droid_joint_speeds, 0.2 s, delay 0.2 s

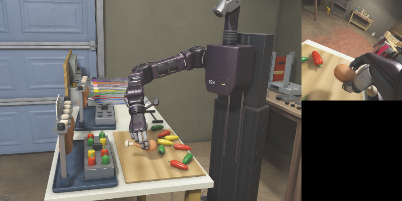R joints 75 24 -85 74 87 -47 4, 581 17 89, -14 15 -98, 71 70 1, 35, tips 12 14 105, 20 63 106, 5 60 105, -8 34 49, -18 34 44. Torso joints 652. Base. Camera 1250 766 535, -65 -71 -27, -74 67 2

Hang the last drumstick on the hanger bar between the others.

[0.04, 0.85, -0.09, 0.88, -0.70, 0.02, -0.13, 0.75, 0.000, 0.000, 0.000, 0.000, 0.000, 0.000, 0.000, 0.000, 0.000, -0.002, 0.004, -0.005, 0.000, 0.000, 0.000, 0.000, 0.000, 0.000, 0.00]
